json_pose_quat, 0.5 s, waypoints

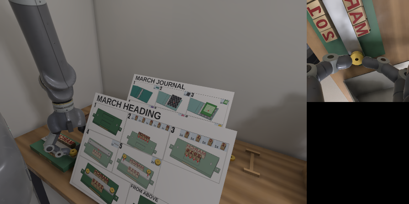R 313 244 842, -1 0 -100, 98 -21 -1, 17, tips 0 -23 158, 30 108 170, 0 18 159, -30 109 169. Base. Camera 159 -292 1265, 67 62 -42, 69 -73 2
{"arm": {"position": [0.313, 0.244, 0.842], "rotation": [0.004, -0.776, -0.630, 0.001], "gripper": 0.017, "thumb": [0.000, -0.023, 0.158], "index": [0.030, 0.108, 0.170], "middle": [0.000, 0.018, 0.159], "ring": [-0.030, 0.109, 0.169]}, "base": [0.000, 0.000, 0.000]}

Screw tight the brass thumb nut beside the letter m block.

{"arm": {"position": [0.314, 0.242, 0.842], "rotation": [0.000, -0.867, -0.498, -0.002], "gripper": 0.020, "thumb": [0.000, -0.025, 0.158], "middle": [0.000, 0.019, 0.160], "ring": [-0.030, 0.110, 0.168]}}
